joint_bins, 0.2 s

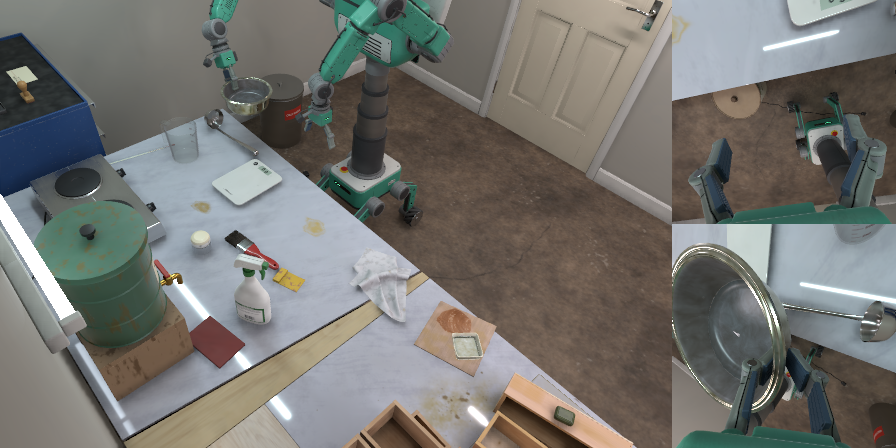R joints 123 23 28 82 -12 -47 8, 597 -201 224, 2 46 -89, -2 -89 -46, 6. L joints 133 -2 13 102 -15 -33 22, 505 199 169, 0 0 -100, 0 -100 0, 116. Torso joints 332. Base. Camera 1536 1344 1330, -49 -49 -72, -74 67 5

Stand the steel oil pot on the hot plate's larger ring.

128 128 128 129 128 128 128 1 128 128 128 129 128 128 128 255 128 150 121 134
